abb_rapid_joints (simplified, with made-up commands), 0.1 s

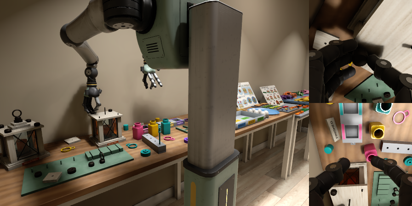R joints 114 39 -119 116 -70 11 -12, 478 -199 323, -1 0 -100, -100 7 1, 29, tips 0 -24 145, 23 103 129, 0 23 146, -23 101 131. L joints 87 12 -109 57 -75 7 164, 627 135 191, -4 7 -100, -89 -46 0, 20, tips 0 18 144, 23 -13 146, 0 -19 147, -23 -13 145. Torso joints 923. Base. Camera -416 543 426, 74 -65 -18, -66 -75 -2
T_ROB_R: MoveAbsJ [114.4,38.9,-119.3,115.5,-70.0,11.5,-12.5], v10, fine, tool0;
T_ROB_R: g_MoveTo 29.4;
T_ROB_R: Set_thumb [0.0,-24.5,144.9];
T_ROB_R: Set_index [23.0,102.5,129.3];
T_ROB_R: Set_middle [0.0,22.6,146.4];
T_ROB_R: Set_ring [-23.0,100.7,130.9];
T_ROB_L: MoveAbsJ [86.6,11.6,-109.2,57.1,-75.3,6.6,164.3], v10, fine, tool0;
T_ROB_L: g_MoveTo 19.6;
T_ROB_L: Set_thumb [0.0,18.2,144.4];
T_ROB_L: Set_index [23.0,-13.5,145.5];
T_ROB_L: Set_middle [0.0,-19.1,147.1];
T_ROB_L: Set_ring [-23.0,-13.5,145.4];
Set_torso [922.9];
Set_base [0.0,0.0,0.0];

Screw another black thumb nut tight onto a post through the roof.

T_ROB_R: g_MoveTo 29.8;
T_ROB_R: Set_thumb [0.0,-25.0,144.8];
T_ROB_R: Set_index [23.0,101.7,129.7];
T_ROB_R: Set_middle [0.0,22.4,146.4];
T_ROB_R: Set_ring [-23.0,103.5,128.3];
T_ROB_L: MoveAbsJ [88.4,15.7,-111.4,64.3,-69.7,7.4,141.6], v300, fine, tool0;
T_ROB_L: g_MoveTo 3.9;
T_ROB_L: Set_thumb [0.0,3.7,138.9];
T_ROB_L: Set_index [23.0,-8.8,143.8];
T_ROB_L: Set_middle [0.0,-6.4,142.6];
T_ROB_L: Set_ring [-23.0,-8.8,143.7];
Set_base [0.1,-0.1,0.0];
